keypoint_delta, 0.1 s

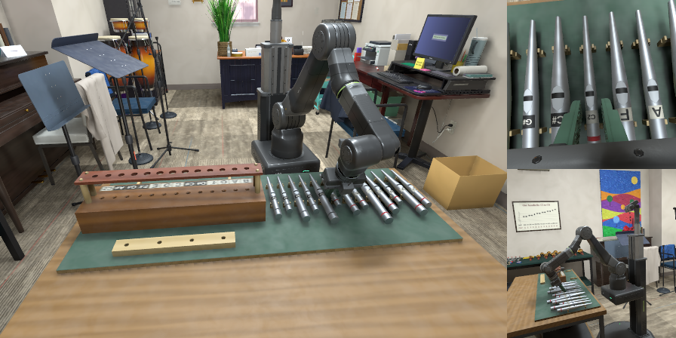R 249 500 753, -5 86 50, 99 0 10, 24. Base. Camera 541, 0 48 88, 100 0 0

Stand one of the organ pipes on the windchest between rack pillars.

R499508501501501499501501499 B500500500
